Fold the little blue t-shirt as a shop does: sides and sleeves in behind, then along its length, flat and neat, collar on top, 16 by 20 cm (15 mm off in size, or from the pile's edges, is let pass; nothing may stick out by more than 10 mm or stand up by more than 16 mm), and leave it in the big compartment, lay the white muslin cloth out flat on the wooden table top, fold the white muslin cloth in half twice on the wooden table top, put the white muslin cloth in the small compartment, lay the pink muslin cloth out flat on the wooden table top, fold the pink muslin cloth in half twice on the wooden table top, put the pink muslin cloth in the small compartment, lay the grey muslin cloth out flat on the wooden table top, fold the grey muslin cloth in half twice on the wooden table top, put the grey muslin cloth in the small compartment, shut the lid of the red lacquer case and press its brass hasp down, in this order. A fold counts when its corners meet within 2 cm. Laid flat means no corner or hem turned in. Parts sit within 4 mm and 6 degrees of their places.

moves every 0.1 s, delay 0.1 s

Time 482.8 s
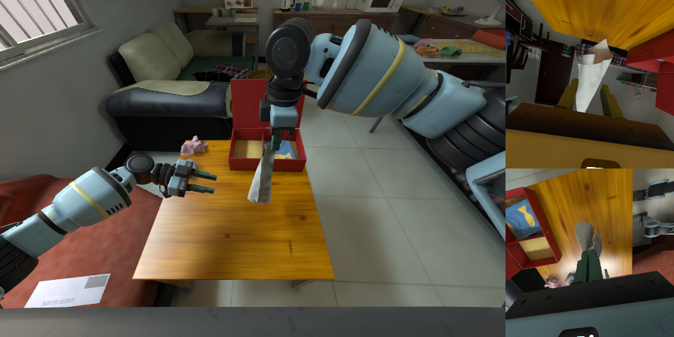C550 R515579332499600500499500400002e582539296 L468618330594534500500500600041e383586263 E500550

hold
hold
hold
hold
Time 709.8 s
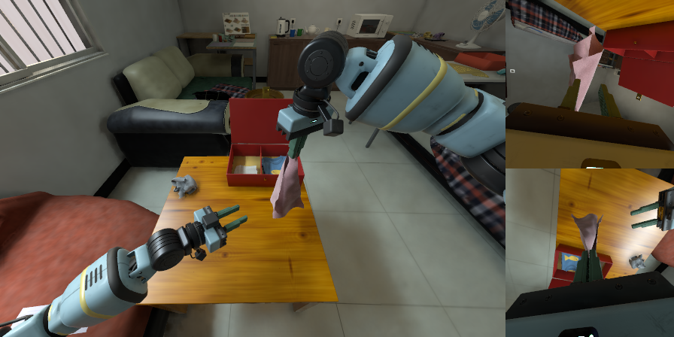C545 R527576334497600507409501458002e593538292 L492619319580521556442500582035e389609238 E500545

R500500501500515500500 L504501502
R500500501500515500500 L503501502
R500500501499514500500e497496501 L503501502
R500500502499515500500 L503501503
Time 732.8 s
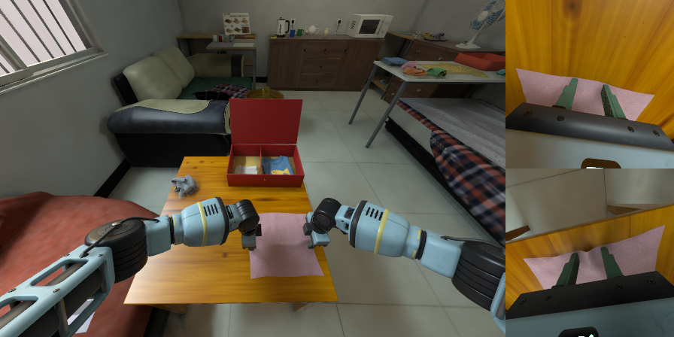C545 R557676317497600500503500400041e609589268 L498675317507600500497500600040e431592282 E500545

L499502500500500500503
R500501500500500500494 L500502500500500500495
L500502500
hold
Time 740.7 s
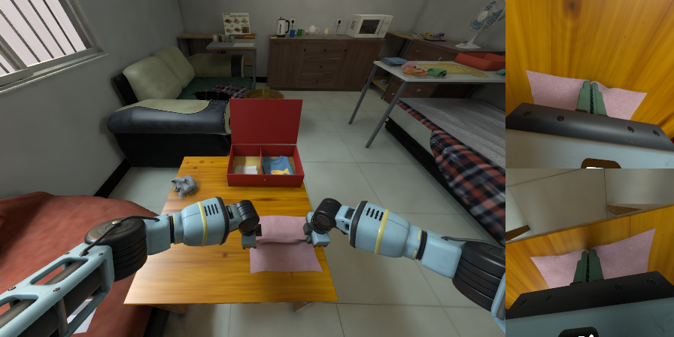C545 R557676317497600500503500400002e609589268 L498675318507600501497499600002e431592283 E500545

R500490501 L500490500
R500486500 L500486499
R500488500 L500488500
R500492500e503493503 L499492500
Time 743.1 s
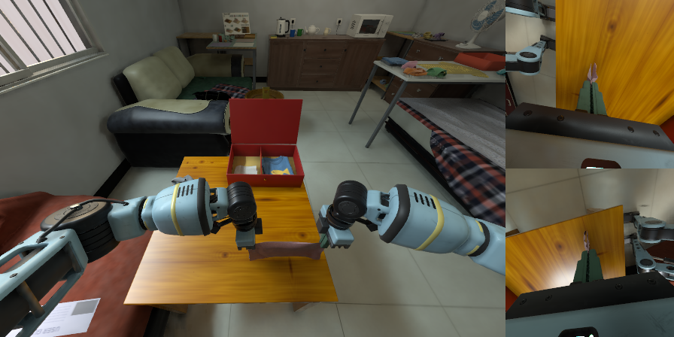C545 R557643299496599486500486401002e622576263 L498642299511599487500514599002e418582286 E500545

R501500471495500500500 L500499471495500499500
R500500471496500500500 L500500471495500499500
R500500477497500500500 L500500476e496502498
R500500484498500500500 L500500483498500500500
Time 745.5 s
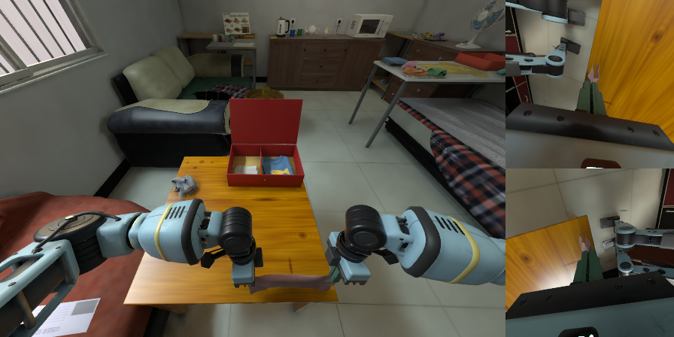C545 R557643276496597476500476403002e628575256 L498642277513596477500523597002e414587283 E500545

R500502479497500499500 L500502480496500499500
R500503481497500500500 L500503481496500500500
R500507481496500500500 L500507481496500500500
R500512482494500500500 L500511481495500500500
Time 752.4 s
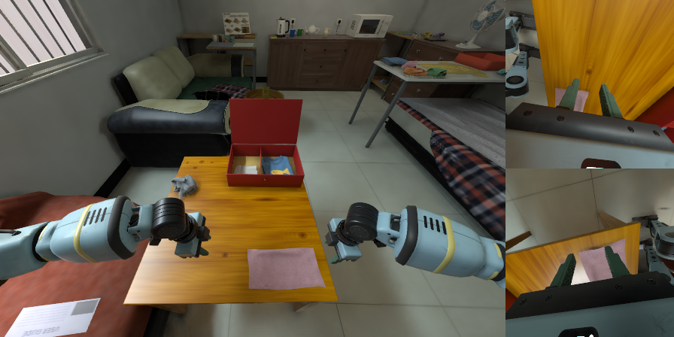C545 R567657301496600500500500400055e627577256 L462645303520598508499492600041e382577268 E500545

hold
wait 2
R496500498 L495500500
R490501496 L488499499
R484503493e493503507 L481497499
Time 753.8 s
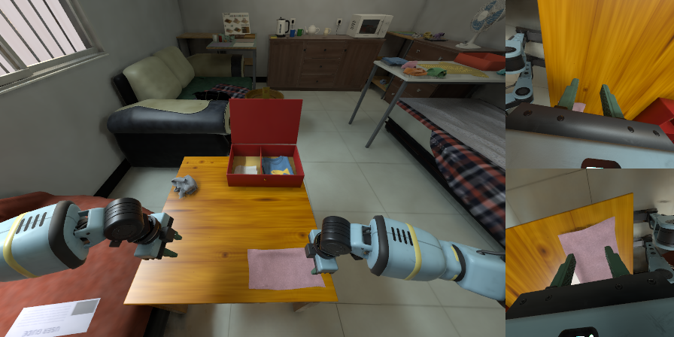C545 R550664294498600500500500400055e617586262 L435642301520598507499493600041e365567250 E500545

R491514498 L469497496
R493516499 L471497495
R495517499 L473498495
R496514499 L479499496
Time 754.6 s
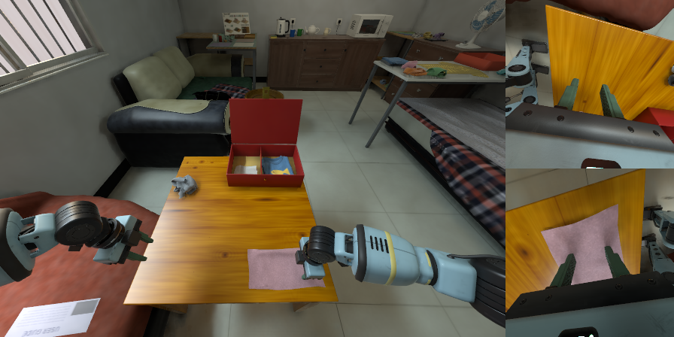C545 R545674293498600500500500400055e612591263 L417640298520598508499492600041e358559240 E500545

hold
R500501500
R500503500
R500504500
R500504500
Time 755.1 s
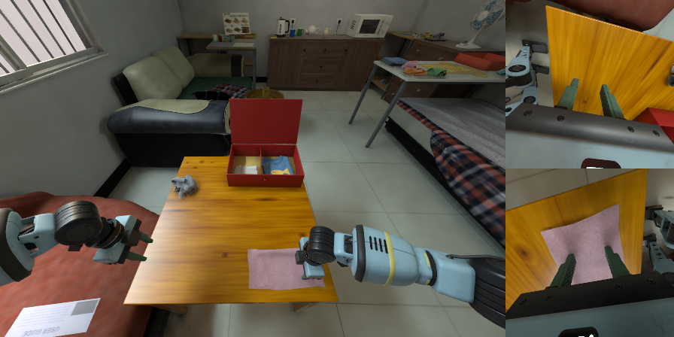C545 R545675293498600500500500400055e612592262 L417640298520598507499493600041e358559240 E500545

R500504500
R500503500
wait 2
R502501500
R505501500
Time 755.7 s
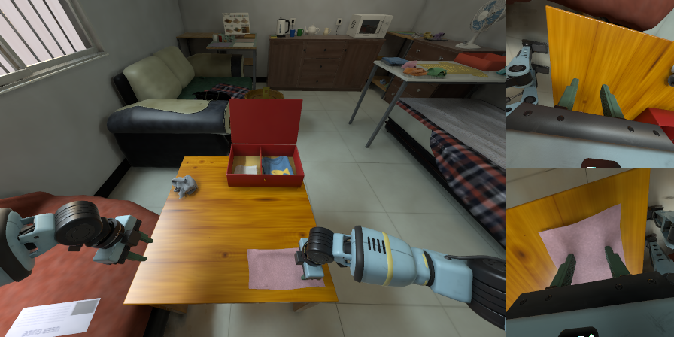C545 R545676293498600500500500400055e611592262 L417640298520598508499493600041e359559240 E500545

R509501500
R511501500
R512501500
R513501500
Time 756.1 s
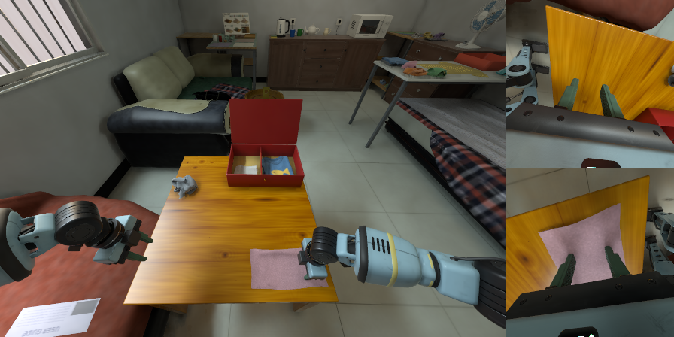C545 R549676293498600500500500400055e614591261 L417640298520598508499493600041e359559240 E500545

R513501500
R513501500
R513501500
R513501500
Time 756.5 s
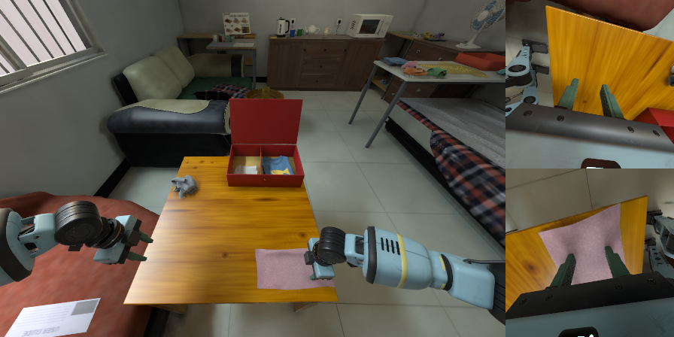C545 R554676293498600500500500400055e618589259 L417640298520598508499493600041e359559240 E500545

R513501500
R512501500e506493498
R510501500
R507501501 L500501500
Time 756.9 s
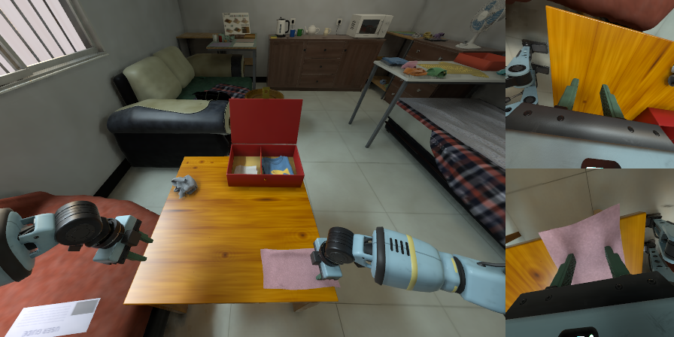C545 R559676293498600500500500400055e620586257 L417640298520598508499492600041e359559240 E500545

R503501500
hold
hold
R501496500
R502490500
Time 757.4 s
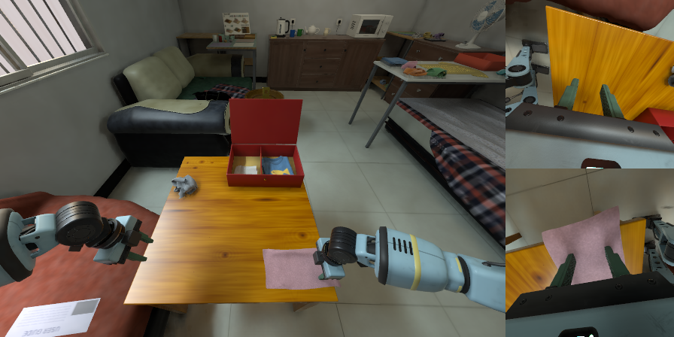C545 R561676293498600500500500400055e621586257 L417640298520598507499493600041e359559240 E500545

R502485500500503502500
R503484500499506504500
R504484500498510506500
R507485499498513508497
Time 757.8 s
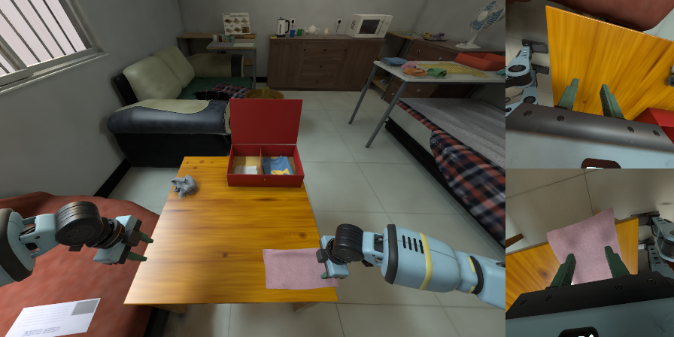C545 R562669293494600499494499400055e625582255 L417640298520598508499493600041e359559240 E500545

R509486498498515509500
R510488497498515509500
R510489496498515509500
R511490497498515509500
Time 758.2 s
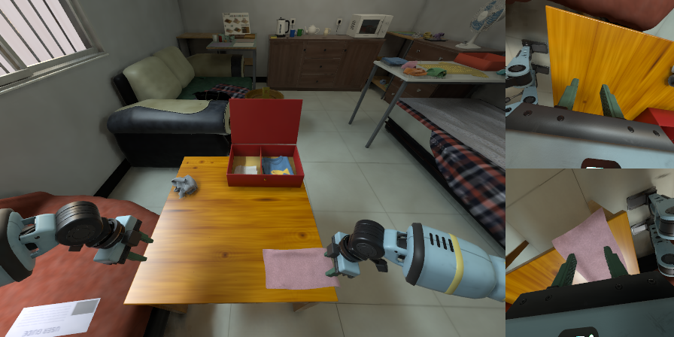C545 R566664292481598499472494404052e632577247 L417640298520598508499492600041e359559240 E500545

R511492497497515509500
R511494497497515509500
R511497497497515509500
R510498497497514509500
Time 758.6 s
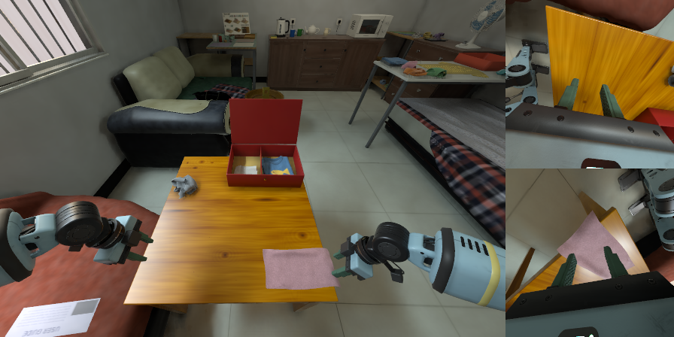C545 R571660290468595501452485414052e637573240 L417640298520598508499493600041e359559240 E500545

R509499498494513509500
R508500498492512510500
R508500498491511510500
R508500498491511510500
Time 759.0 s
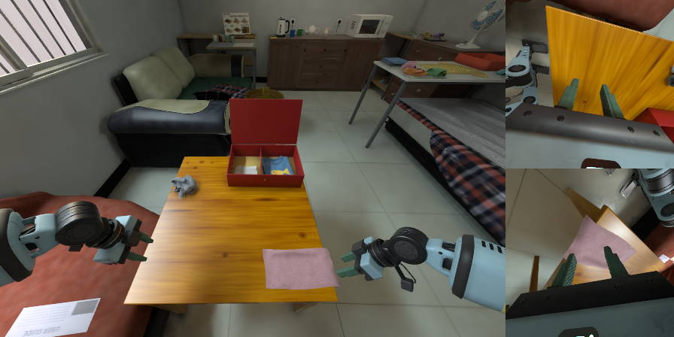C545 R574660289455589500439469427052e639571236 L417640298520598508499493600041e359559240 E500545

R508500499491512510500
R508501499491511510500
R508502499491511510500
R508502498491511510500
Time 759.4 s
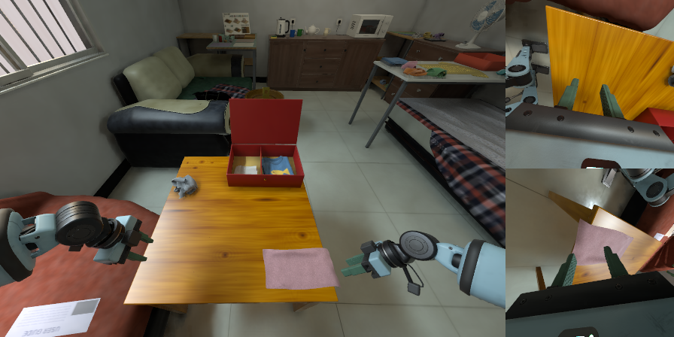C545 R578661288442581497434451444052e639571234 L417640298520598508499493600041e359559240 E500545

R507502498491511510500
R507502499491512510500
R507504499491512510500e499503499
R507505499491511510500
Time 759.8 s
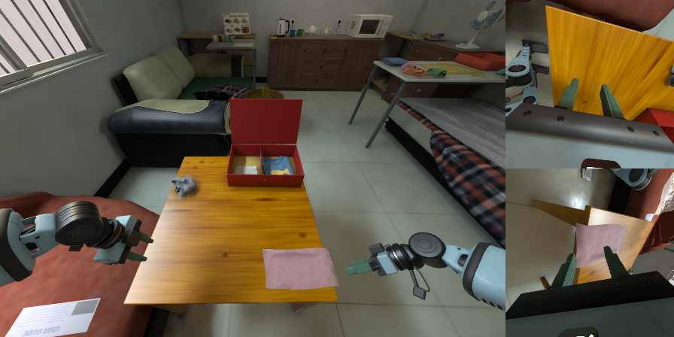C545 R581662287430571498434434464052e639573233 L417640298520598508499493600041e359559240 E500545

R507505499491511510500
R507506498491511510500
R507507499492511509500
R506507499492510508500
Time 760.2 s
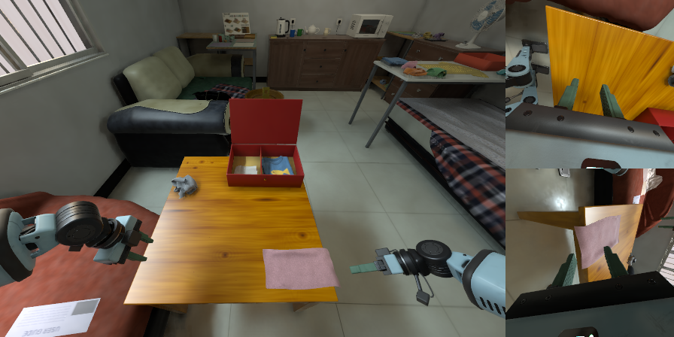C545 R584664287420560501441421485052e637577232 L417640298520598508499493600041e359559240 E500545

R504506499494508507500
R503504499496505505500
R502502500498502502500
hold
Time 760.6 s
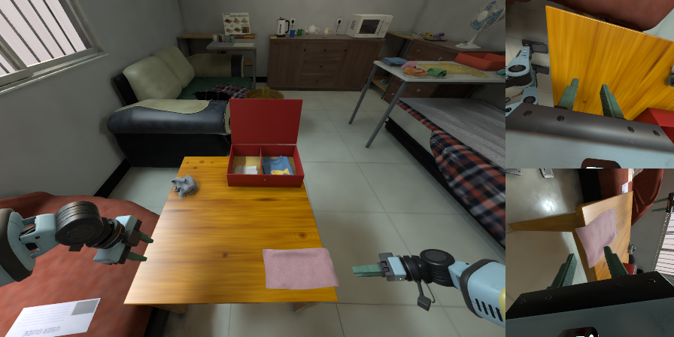C545 R586666286415553505447415498052e636580232 L417640298520598508499493600041e359559240 E500545

R499500500
hold
hold
R499503499500500501500
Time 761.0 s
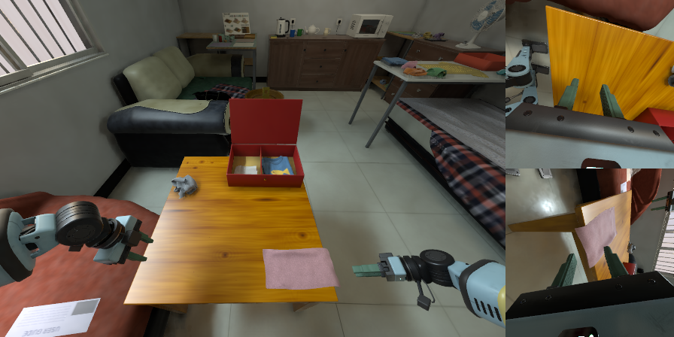C545 R586666286415553505447415498052e636580232 L417640298520598508499493600041e359559240 E500545

R497506498500500502500e496510496
R494509497500500503500e494515495
R493511496500500504500e492517495
R491511497500500504500e490518496
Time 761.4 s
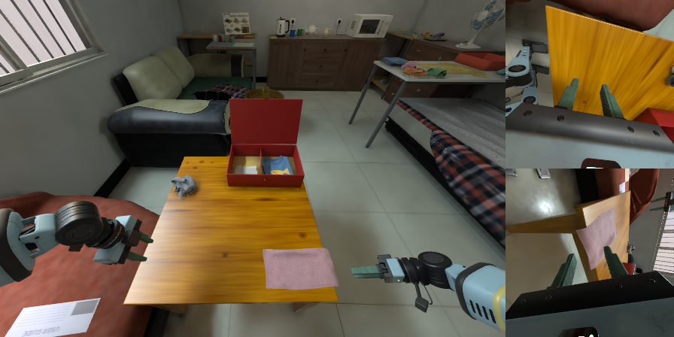C545 R584669285413550505450413498052e634586230 L417640298520598507499493600041e358559240 E500545

R490510498500500504500e489518496
R488509499500500504500e489517497
R487508499499500503500e491513498
R487506500e494508500
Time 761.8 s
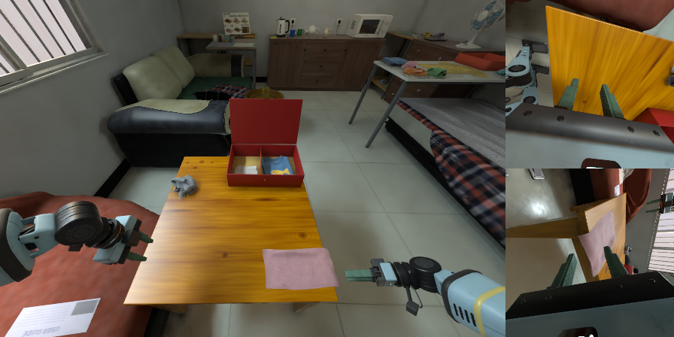C545 R579673284410544505456410498052e629593229 L417640298520598508499493600041e359559240 E500545

R485504501e496505501
R485504501e496504501
R487504501e496504501
R490504501e497503501
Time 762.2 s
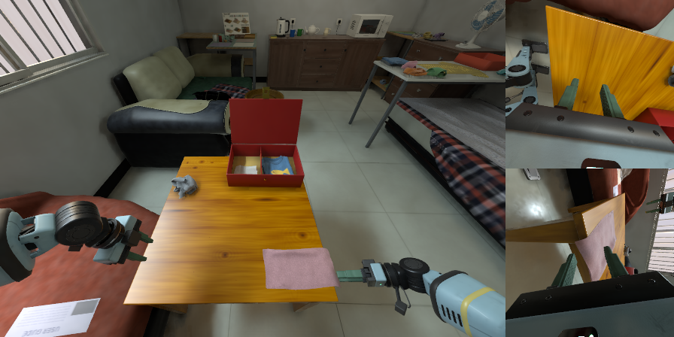C545 R573675284410544505456410498052e627595230 L417640298520598508499492600041e359559240 E500545

R493502500
R496501500
hold
hold
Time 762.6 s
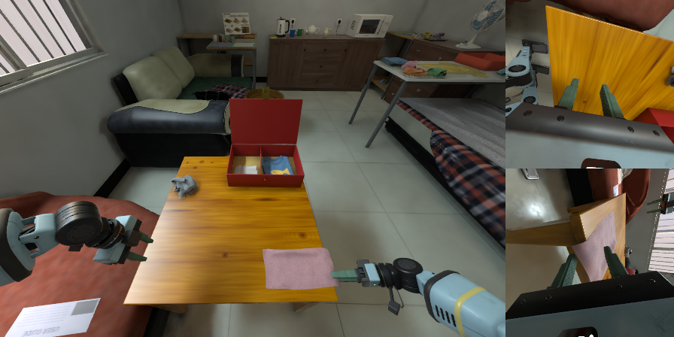C545 R570676285410544505456410498052e627596230 L417640298520598507499493600041e359559240 E500545

hold
R500499500500500500489
hold
hold
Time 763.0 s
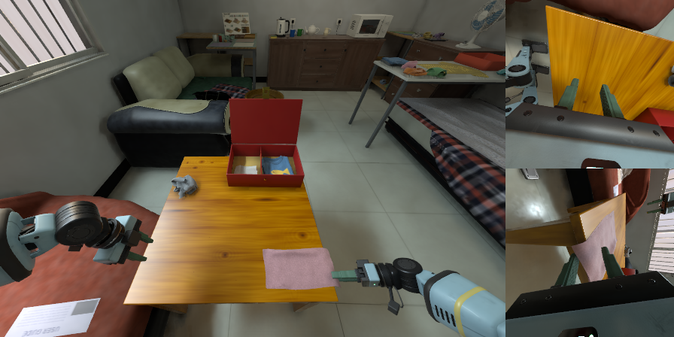C545 R570676285410544505456410498041e627596230 L417640298520598508499493600041e359559240 E500545

hold
R501500500500500500490
R501499500
R500499500
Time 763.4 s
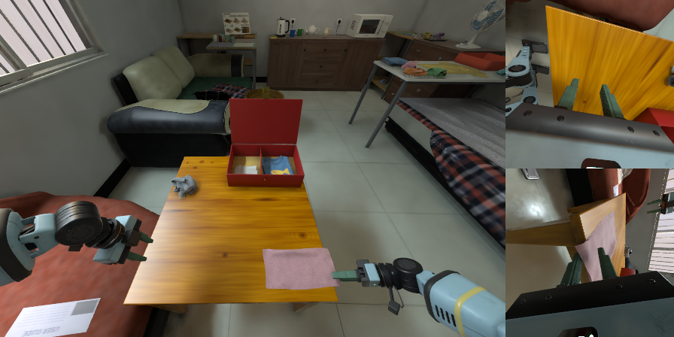C545 R571676285410544505456410498031e627595230 L417640298520598508499493600041e359559240 E500545

hold
hold
R500500500500500500490
hold
R500499500500500500490
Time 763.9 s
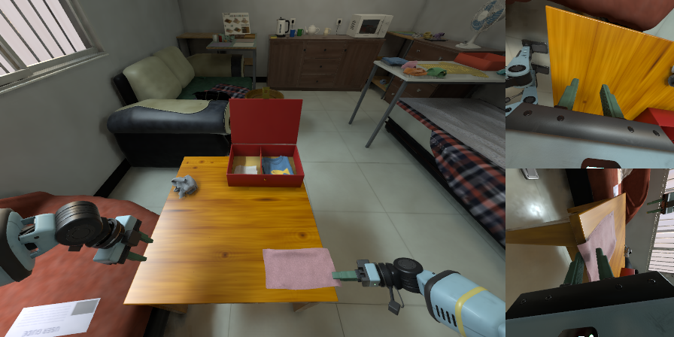C545 R570676285410544505456410498021e627595230 L417640298520598508499493600041e359559240 E500545

hold
R500499500
R500499500500500500490
hold
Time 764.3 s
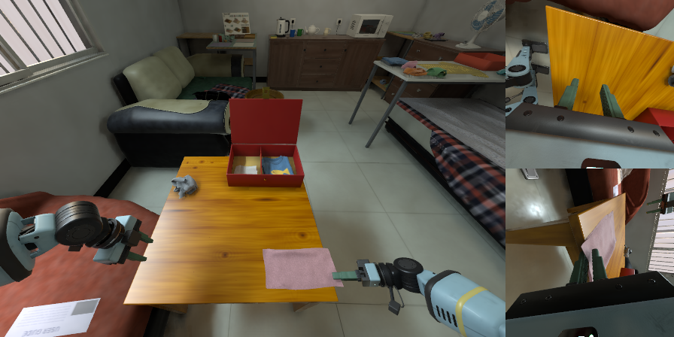C545 R570675285410544505456410498004e627595229 L417640298520598508499493600041e359559240 E500545

R501500500
hold
hold
R500500500
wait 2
R498496500500500498500
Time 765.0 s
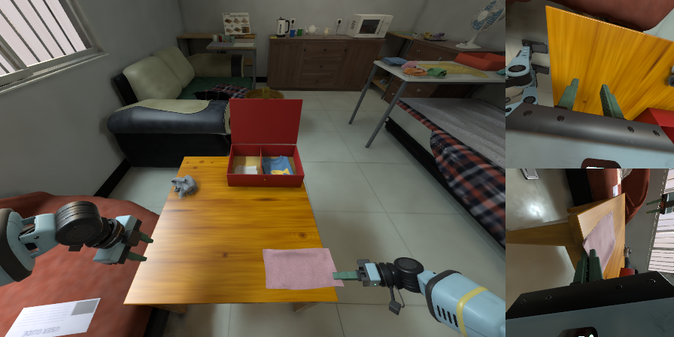C545 R570675285410544505456410498002e627595229 L417640298520598508499493600041e359559240 E500545

R496492500500500495500
R493487499500500491500
R491483499500500489500
R490482499500500487500
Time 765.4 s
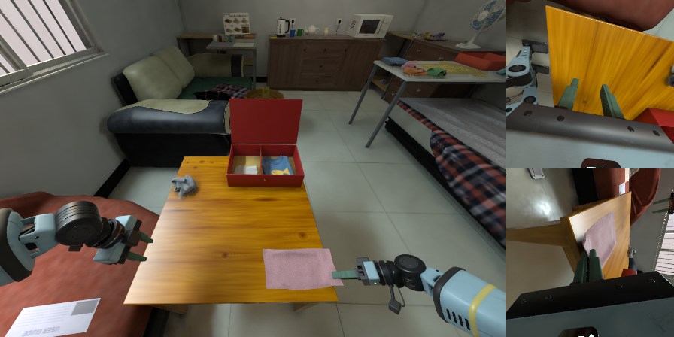C545 R568670285416555505445416498002e633587228 L417640298520598508499493600041e359559240 E500545

R489483499500500486500
R488485499500500486500
R488487498500500486500
R488488498500500486500
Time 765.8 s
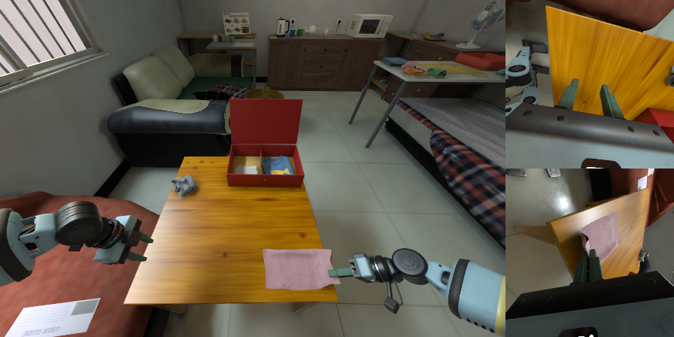C545 R563663284430571506429430498002e637578231 L417640298520598507499493600041e359559240 E500545

R488489499500499485500
R488490499500499485500
R488492499500500485500
R488493499500500484500
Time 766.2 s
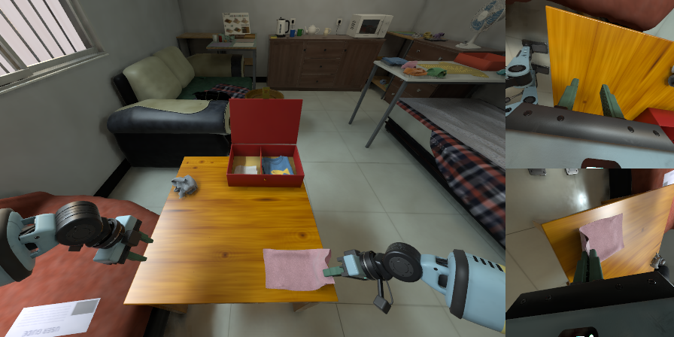C545 R557658284447585506415447496002e637575236 L417640298520598507499493600041e359559240 E500545

R488494499500500484500
R489496499501500484500
R488498499501500484500e486513520
R488499499500500484500
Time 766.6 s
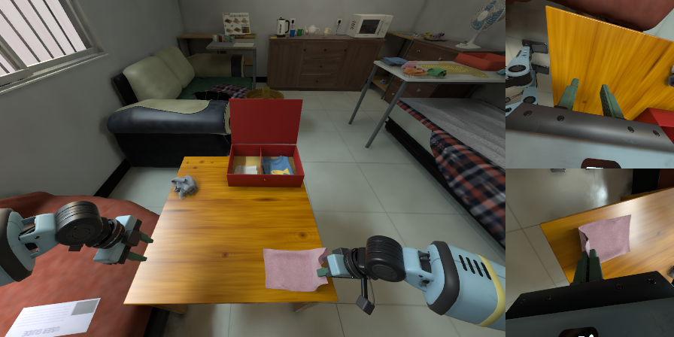C545 R552656284469595507405469496002e632580243 L417640298520598508499493600041e359559240 E500545

R488499500500500485500
R487500499500500485500
R487500499500500485500
R487500499501500484500
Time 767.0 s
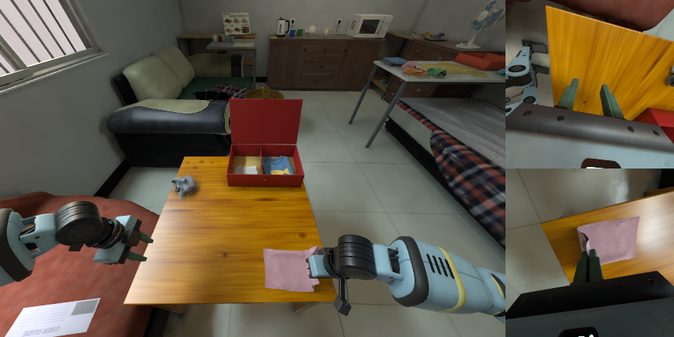C545 R546656284491599508400491496002e622588253 L417640298520598507499493600041e359559240 E500545

R487500499501500484500
R487500499500500485500
R488500499500500485500
R487500499501500484500
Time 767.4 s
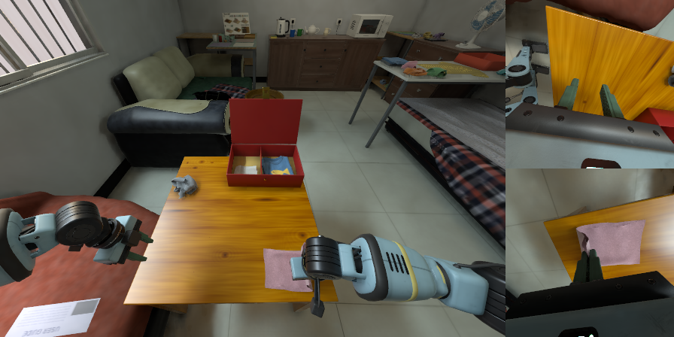C545 R541656284514599509401515496002e608595263 L417640298520598507499493600041e359559240 E500545

R487500499500500484500e462509521
R487502499500500485500e461504522
R487504500500500485500e461500522
R487506500501500485500e459498521
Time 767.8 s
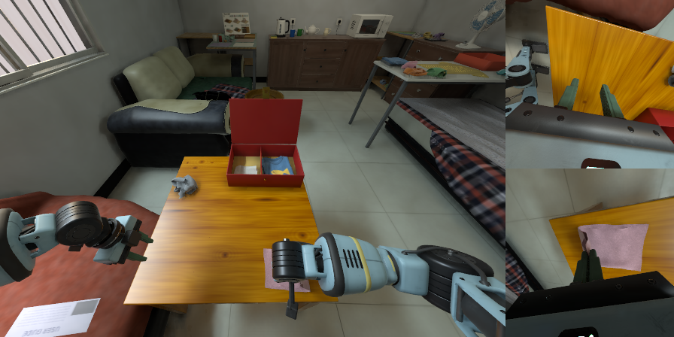C545 R535657284537592510407537497002e591597272 L417640298520598507499493600041e359559240 E500545

R486508499501500484500e458497519
R486509499500500484500e457497515
R487509499500500485500e457496512
R487510499500500486500e455494511
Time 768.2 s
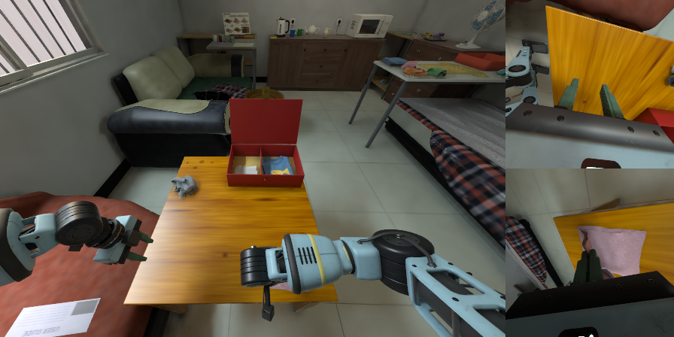C545 R529661283558581511419558497002e572596279 L417640298520598508499493600041e359559240 E500545

R486511499500500485500e453493508
R486512500500500486500e453496502
R488512499501500487500e457499496
R491510499501500490500e467500494
